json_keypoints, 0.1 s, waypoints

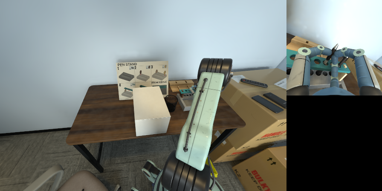R 34 -654 882, 42 -90 11, -91 -42 3, 5, tips 0 -16 132, 6 5 133, -6 5 132. Base. Head -58 42. Camera 32 139 1384, 40 -63 -67, -85 -53 0
{"arm": {"points": [-16.3, -545.4, 867.9, 45.3, -648.3, 881.3, 22.5, -658.8, 882.1], "thumb": [0.0, -16.1, 132.4], "index": [5.7, 5.1, 132.7], "middle": [-6.2, 5.1, 132.2]}, "base": [0.0, 0.0, 0.000], "head": [-1.010, 0.732]}

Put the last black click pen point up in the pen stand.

{"arm": {"points": [-15.7, -545.1, 868.5, 43.5, -649.0, 881.9, 25.4, -657.4, 882.5], "thumb": [0.0, -14.1, 131.4], "index": [6.7, 4.1, 130.7], "middle": [-7.2, 4.1, 130.2]}, "base": [0.0, -0.1, 0.000], "head": [-0.995, 0.734]}
